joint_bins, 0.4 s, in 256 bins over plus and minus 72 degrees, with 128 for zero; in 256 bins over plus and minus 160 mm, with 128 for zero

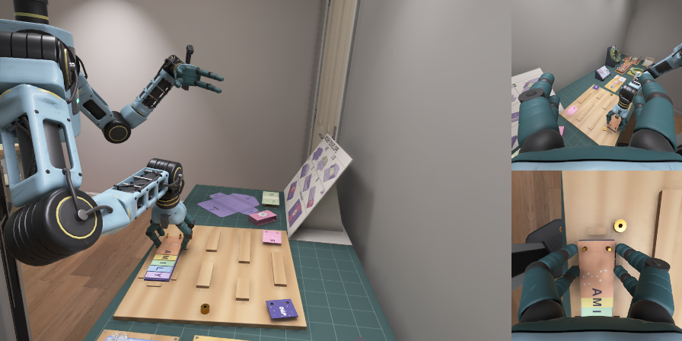R joints 1 42 -42 124 34 -74 78, 328 -106 39, 15 30 -94, 90 -44 0, 51, tips 19 -34 131, 19 33 131, -19 34 131, -19 -34 131. L joints 31 23 -2 114 -80 83 -121, 452 76 453, 10 -98 -16, -99 -11 8, 112, tips 19 66 131, 19 -66 131, -19 -66 131, -19 66 131. Torso joints 783. Base. Camera 152 -887 481, 45 84 -29, 89 -45 7

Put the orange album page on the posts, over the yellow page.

128 128 128 128 128 128 128 152 128 122 128 128 134 128 128 137 128 128 120 129 128 128 128 128 128 128 128 255 128 128 128 128 128 128 128 128 128 128 128 128 128 128 128 128
